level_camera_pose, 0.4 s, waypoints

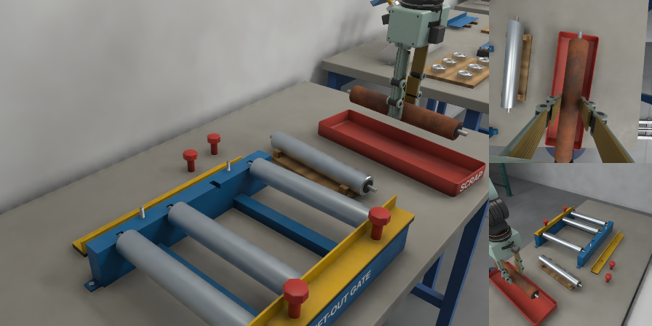R 392 471 1073, 0 100 -1, 77 1 64, 46. Base. Camera 611, 0 51 86, 100 1 0
R598618518500600499577501564046 B500500500

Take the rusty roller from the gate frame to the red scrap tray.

R598623518500600500577500564037
